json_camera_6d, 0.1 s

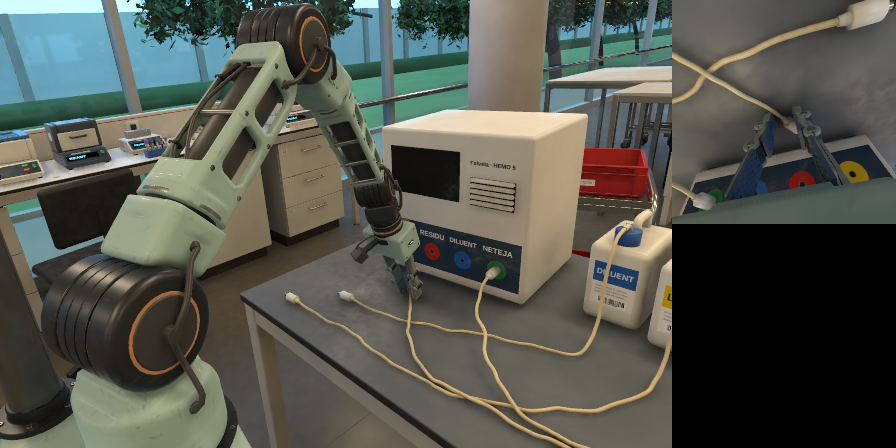R 163 142 996, 32 75 58, -71 -21 67, 29. Base. Camera 532, -8 -93 -36
{"arm": {"position": [0.163, 0.142, 0.996], "rotation": [-0.626, 0.624, -0.467, -0.711, -0.212, 0.670], "gripper": 0.029}, "base": [0.000, 0.000, 0.000]}

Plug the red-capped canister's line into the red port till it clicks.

{"arm": {"position": [0.165, 0.142, 1.000], "rotation": [-0.572, 0.635, -0.519, -0.763, -0.181, 0.620], "gripper": 0.042}, "base": [0.000, 0.000, 0.000]}
